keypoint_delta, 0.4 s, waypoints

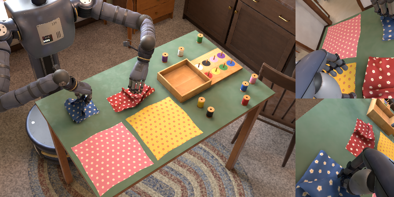R -265 1235 1060, -8 99 -7, 82 11 56, 0, tips 14 41 125, 21 52 126, 4 52 126, -13 46 122, -28 49 110. L -9 1174 1103, 0 100 0, 38 0 93, 50, tips 15 -14 124, 21 -79 126, 4 -79 126, -13 -80 121, -27 -81 110. Base. Camera 1310, 3 75 66, 100 -4 0

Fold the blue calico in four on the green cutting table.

R536523525468487477466494476t506533484i498479491m501490495r500501500l500501500 L500502518502500494494500508t500499500i500501500m500500500r500500500l500500500 B500500500
